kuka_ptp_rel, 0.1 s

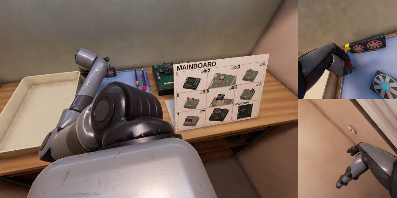R joints -3 30 35 138 -135 53 -93, 513 -295 405, 79 61 -4, 61 -79 8, 96, tips 17 -13 122, 29 106 123, 6 107 125, -18 107 121. L joints -48 12 70 107 21 -76 51, -129 722 60, 0 0 -100, 47 -88 0, 17, tips 17 -31 124, 25 -65 125, 6 -64 125, -13 -40 64. Torso joints 646. Head 79 49. Camera 65 77 578, 13 64 -75, 98 -19 0

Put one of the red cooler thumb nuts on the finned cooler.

R: PTP_REL {A1 0.04, A2 0.00, A3 -0.05, A4 -0.01, A5 -0.06, A6 0.02, A7 0.02}
L: PTP_REL {A1 0.11, A2 1.34, A3 0.55, A4 0.92, A5 0.23, A6 -2.41, A7 0.90}
L: GRIP(2.5)
